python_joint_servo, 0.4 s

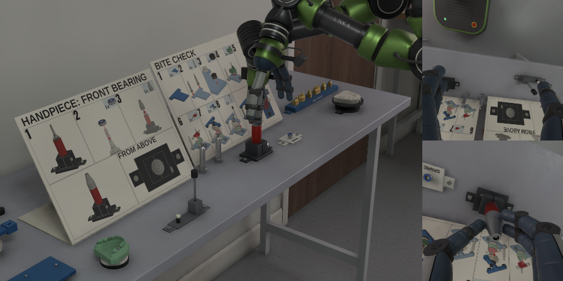R joints -50 28 52 -32 -97 -63, 454 145 114, -3 6 -100, -41 91 7, 22, tips 0 -20 144, 12 20 146, -12 19 146. L joints 13 -26 136 -40 -101 -109, 277 336 252, 0 0 -100, -8 100 0, 126, tips 0 75 145, 12 -74 147, -12 -74 147. Torso joints 826. Base. Camera -582 1527 817, 60 -69 -41, -76 -65 -1
right.servo_j([-0.871, 0.497, 0.906, -0.563, -1.685, -1.104])
right.gripper.move(0.022)
right.move_thumb(0.000, -0.020, 0.144)
right.move_index(0.012, 0.020, 0.146)
right.move_middle(-0.012, 0.019, 0.146)
left.servo_j([0.219, -0.445, 2.366, -0.703, -1.755, -1.899])
left.gripper.move(0.126)
left.move_thumb(0.000, 0.075, 0.145)
left.move_index(0.012, -0.074, 0.147)
left.move_middle(-0.012, -0.074, 0.147)
torso.move(0.826)
base.move(0.000, 0.000, 0.000)

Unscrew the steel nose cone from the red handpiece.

right.servo_j([-0.871, 0.502, 0.883, -0.563, -1.667, -1.101])
right.gripper.move(0.004)
right.move_thumb(0.000, -0.012, 0.143)
right.move_index(0.012, 0.013, 0.145)
right.move_middle(-0.012, 0.013, 0.145)
left.servo_j([0.220, -0.445, 2.366, -0.702, -1.755, -1.900])
